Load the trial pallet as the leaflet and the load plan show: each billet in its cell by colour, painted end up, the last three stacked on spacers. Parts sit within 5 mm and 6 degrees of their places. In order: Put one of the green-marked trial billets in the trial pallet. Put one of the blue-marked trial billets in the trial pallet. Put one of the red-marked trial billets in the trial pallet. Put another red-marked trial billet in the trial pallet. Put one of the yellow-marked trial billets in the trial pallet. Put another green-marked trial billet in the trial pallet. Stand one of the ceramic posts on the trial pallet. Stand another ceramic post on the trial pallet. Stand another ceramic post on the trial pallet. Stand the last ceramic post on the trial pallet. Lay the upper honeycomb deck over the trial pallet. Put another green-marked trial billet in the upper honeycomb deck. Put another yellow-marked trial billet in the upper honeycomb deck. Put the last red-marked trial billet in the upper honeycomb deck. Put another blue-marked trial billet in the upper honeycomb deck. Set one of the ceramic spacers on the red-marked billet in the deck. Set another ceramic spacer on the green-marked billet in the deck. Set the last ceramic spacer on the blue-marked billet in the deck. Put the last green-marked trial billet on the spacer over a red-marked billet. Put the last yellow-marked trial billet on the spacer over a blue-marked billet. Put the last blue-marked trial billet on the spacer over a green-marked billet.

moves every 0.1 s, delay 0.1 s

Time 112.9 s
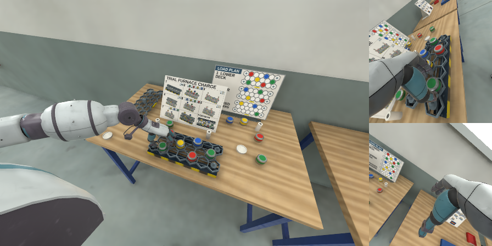C546 R694515295499600500534500594119t521486652i530630654m506630655e656504170 L470644353500600500402500483057t521481653i534404655m509403655e347568298 E520546

L490471532t500494500i500505500m500505500
L486483547i500505500m500505500
L484491556t500497500i499502500m500502500
L484498559t501490498i499505499m500505498
L485501559t500501500i500501500m500501500
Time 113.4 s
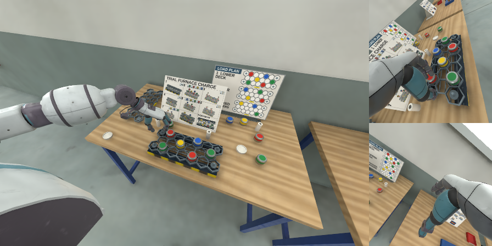C547 R694516295499600500534500594119t521486652i530630654m506630655e656504169 L463636378501600500401500483039t522470652i533412654m509411654e351571303 E520546

L485504558t500502500
L485507558e522517522
L485512553i500499500
L487519543
L491523529
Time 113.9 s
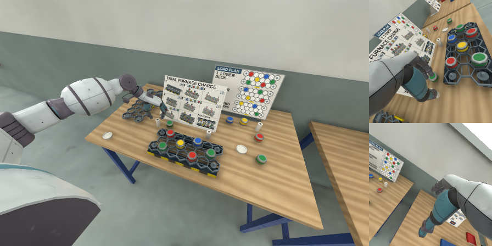C546 R694515294499600500534500594119t521486652i530630654m506630655e656504169 L457640402501600499401501483044t521474653i534410654m509410655e361580313 E520546

L495520515
L498513504
L499506499
L500502499
hold
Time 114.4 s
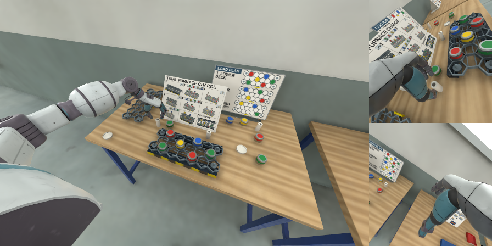C546 R694515294499600500534500594119t521486652i530630654m506630655e656504170 L455646406500600500402500483044t521474653i534410654m509410655e364583315 E520546

hold
L501508501
L502515501t500499500i500501500m500502500
L501520501t500496500i500505500m500505500
L500518501m500505500
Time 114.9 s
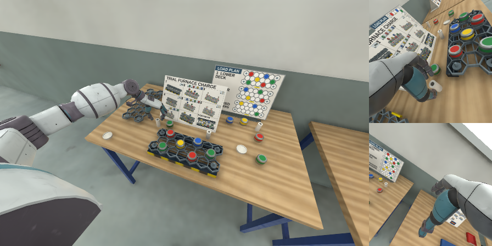C546 R694515294499600500534500594119t521486652i530630654m506630655e656504169 L456652406500600500402500483039t521472653i534413654m509413655e365585315 E520546

L500515500t500496500i500505500m500505500
L501511499t500497500i500505500m500505500
L500505500t500497500m500505500
Lt500497500i500505500m500505500
Lt500497500i500505500m500505500
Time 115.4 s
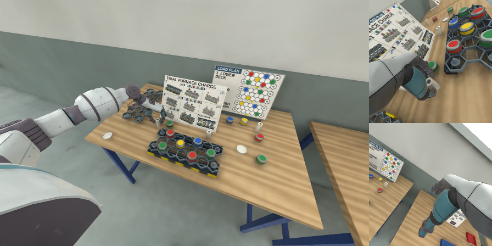C546 R694515294499600500534500594119t521486652i530630654m506630655e656504169 L456656406500600500402500483027t522468653i534420655m509421655e366587314 E520546

Lt500496500i500505500m500505500
Lt500496500i500505500m500505500
Lt500496500i500502500m500505500
Lt500498499m500501499
Lt501491498i499504499m500504498
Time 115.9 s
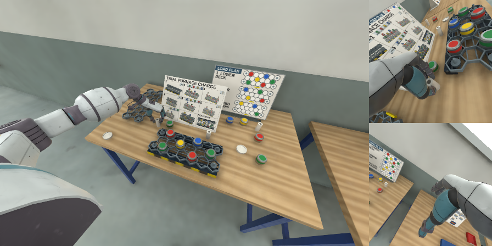C546 R694515295499600500534500594119t521486652i530630654m506630655e656504170 L456656406500600500402500483021t522465653i534424655m509425655e366587314 E520546

Lt501485496i499507497m500506496
L500497500t501489498i499506498m500505498
L500491500t501488497i499507498m500506498
L503479499
L508467497500501500500
